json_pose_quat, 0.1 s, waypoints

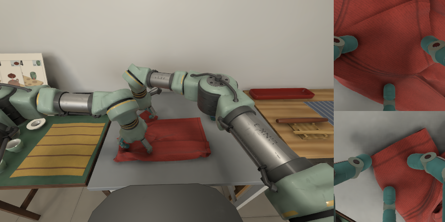R 608 96 26, 24 0 -97, -97 0 -24, 52, tips 0 -34 147, 30 17 146, -29 17 147. L 438 99 28, 20 -6 -98, 95 -24 21, 88, tips 0 52 147, 45 -26 147, -45 -26 147. Base. Camera 110 -1 486, 74 -2 -67, -3 -100 0
{"right": {"position": [0.608, 0.096, 0.026], "rotation": [0.085, -0.703, 0.701, -0.086], "gripper": 0.052, "thumb": [0.000, -0.034, 0.147], "index": [0.030, 0.017, 0.146], "middle": [-0.029, 0.017, 0.147]}, "left": {"position": [0.438, 0.099, 0.028], "rotation": [0.085, 0.786, 0.609, 0.063], "gripper": 0.088, "thumb": [0.000, 0.052, 0.147], "index": [0.045, -0.026, 0.147], "middle": [-0.045, -0.026, 0.147]}, "base": [0.000, 0.000, 0.000]}

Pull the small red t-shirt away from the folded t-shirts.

{"right": {"gripper": 0.051, "middle": [-0.028, 0.016, 0.146]}, "left": {"position": [0.438, 0.099, 0.026]}, "base": [0.001, 0.000, -0.001]}
